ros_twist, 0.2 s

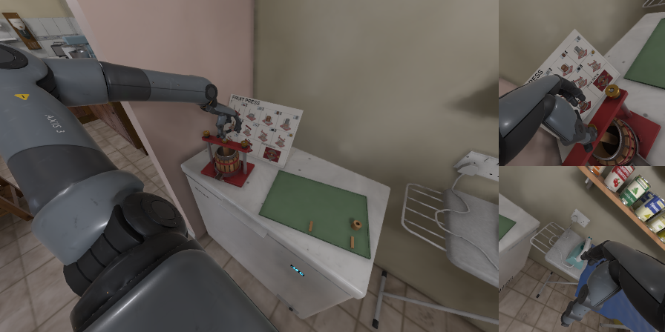R 466 -415 364, 0 0 -100, 100 0 0, 96, tips 17 -13 122, 29 106 123, 6 107 125, -18 107 121. L 503 515 222, 0 -1 -100, -99 14 -1, 57, tips 20 -13 123, 27 -86 125, 6 -86 124, -13 -41 67. Base. Head 42 43. Camera 111 53 594, 54 49 -69, 67 -75 0

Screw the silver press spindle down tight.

right_twist: {linear: {x: 0.000, y: 0.000, z: 0.000}, angular: {x: 0.00, y: 0.00, z: 0.00}}
right_gripper: {position: 0.096}
right_thumb: {thumb_x: 0.000, thumb_y: 0.000, thumb_z: 0.000}
right_index: {index_x: 0.000, index_y: 0.000, index_z: 0.000}
right_middle: {middle_x: 0.000, middle_y: 0.000, middle_z: 0.000}
right_ring: {ring_x: 0.000, ring_y: 0.000, ring_z: 0.000}
left_twist: {linear: {x: 0.041, y: 0.100, z: -0.005}, angular: {x: 0.01, y: -0.03, z: -0.07}}
left_gripper: {position: 0.063}
left_thumb: {thumb_x: -0.003, thumb_y: 0.012, thumb_z: -0.004}
left_index: {index_x: 0.000, index_y: 0.000, index_z: 0.000}
left_middle: {middle_x: 0.000, middle_y: 0.000, middle_z: 0.000}
left_ring: {ring_x: 0.000, ring_y: 0.000, ring_z: 0.000}
cmd_vel: {linear: {x: 0.000, y: 0.000}, angular: {z: 0.00}}
head: {pan: 0.00, tilt: 0.00}
